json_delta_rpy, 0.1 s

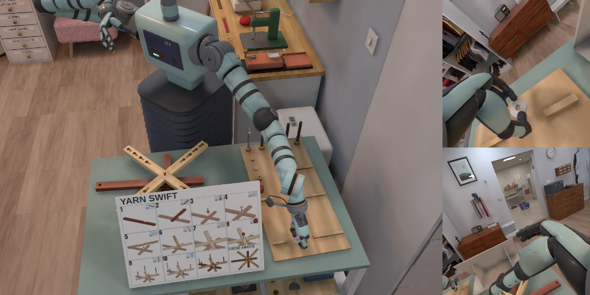R 342 72 499, -2 91 -42, 100 4 4, 81, tips 13 -10 103, 18 89 104, 3 90 105. L 387 798 36, -1 0 -100, -52 -86 0, 13, tips 14 -21 91, 14 -55 92, 5 -37 53. Base. Camera 1091 1012 1185, -56 -41 -72, -59 81 -1

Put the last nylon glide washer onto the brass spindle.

{"left": {"position": {"x": 0.4, "y": 0.4, "z": 8.6}, "grip": 0.00, "index": {"index_x": -0.1, "index_y": -1.3, "index_z": 0.2}}}
